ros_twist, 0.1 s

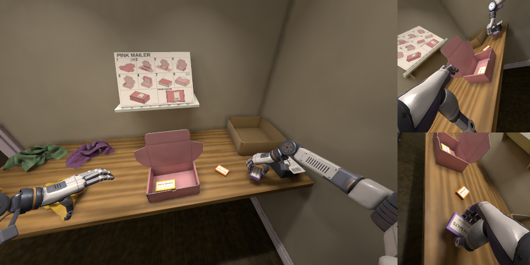R 561 -407 879, 0 -1 -100, 62 79 0, 47, tips 16 16 125, 21 77 126, 4 77 125, -12 76 121, -28 74 109. L 477 315 993, 22 -26 -94, -60 73 -34, 96, tips 15 36 106, 21 -129 107, 4 -130 108, -12 -131 104, -31 -125 83. Base. Camera 138 -16 1459, 82 -14 -55, -17 -98 0

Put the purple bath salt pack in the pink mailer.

right_twist: {linear: {x: 0.029, y: 0.195, z: 0.087}, angular: {x: -0.01, y: -0.01, z: -0.52}}
right_gripper: {position: 0.032}
right_thumb: {thumb_x: 0.000, thumb_y: 0.000, thumb_z: 0.000}
right_index: {index_x: 0.000, index_y: 0.000, index_z: 0.000}
right_middle: {middle_x: 0.000, middle_y: 0.000, middle_z: 0.000}
right_ring: {ring_x: 0.000, ring_y: 0.000, ring_z: 0.000}
right_little: {little_x: 0.000, little_y: 0.000, little_z: 0.000}
left_twist: {linear: {x: 0.000, y: 0.000, z: 0.000}, angular: {x: 0.00, y: 0.00, z: 0.00}}
left_gripper: {position: 0.096}
left_thumb: {thumb_x: 0.000, thumb_y: 0.000, thumb_z: 0.000}
left_index: {index_x: 0.000, index_y: 0.000, index_z: 0.000}
left_middle: {middle_x: 0.000, middle_y: 0.000, middle_z: 0.000}
left_ring: {ring_x: 0.000, ring_y: 0.000, ring_z: 0.000}
left_little: {little_x: 0.000, little_y: 0.000, little_z: 0.000}
cmd_vel: {linear: {x: 0.000, y: 0.000}, angular: {z: 0.00}}
